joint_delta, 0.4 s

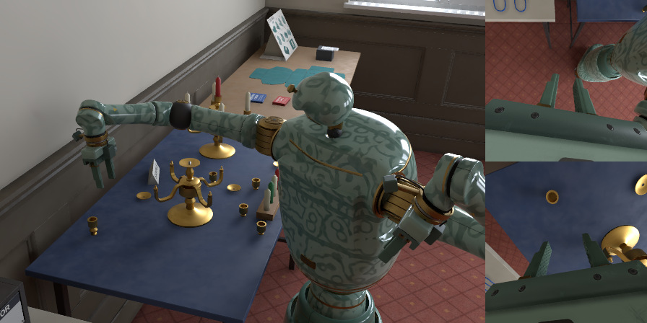R joints 104 68 -80 67 -136 132 9, 509 -536 201, -8 10 -99, -85 -53 1, 54. L joints 140 89 -80 118 -100 136 105, 334 351 383, 14 -41 -90, -94 -34 1, 26. Torso joints 232. Base. Camera 1095 808 985, -57 -69 -45, -78 63 3

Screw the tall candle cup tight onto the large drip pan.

R381435532378548296439500 L500500500500500501500500 B500500500
